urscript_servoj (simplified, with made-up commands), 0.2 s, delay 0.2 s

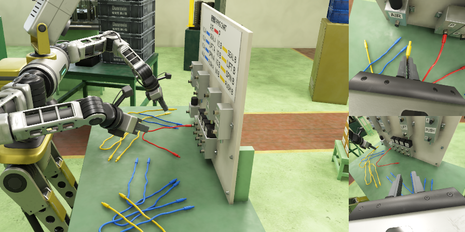R joints 92 106 -86 122 -51 46 -43, 392 -322 287, 59 62 -52, 72 -69 0, 26. L joints 98 49 -112 110 -122 70 70, 511 237 123, 47 15 -87, 3 -99 -16, 4. Torso joints 412. Base. Camera 383 -1331 758, 10 91 -39, 99 -9 3
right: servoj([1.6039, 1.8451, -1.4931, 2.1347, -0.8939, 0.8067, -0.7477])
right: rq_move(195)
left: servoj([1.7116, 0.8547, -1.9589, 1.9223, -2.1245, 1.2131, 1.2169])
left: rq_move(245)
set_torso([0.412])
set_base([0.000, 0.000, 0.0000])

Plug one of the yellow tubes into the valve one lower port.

right: servoj([1.6050, 1.8450, -1.4906, 2.1342, -0.8929, 0.8095, -0.7461])
left: servoj([1.6703, 0.4829, -1.9312, 1.7727, -2.0923, 1.3455, 1.3838])
left: rq_move(254)
set_torso([0.411])
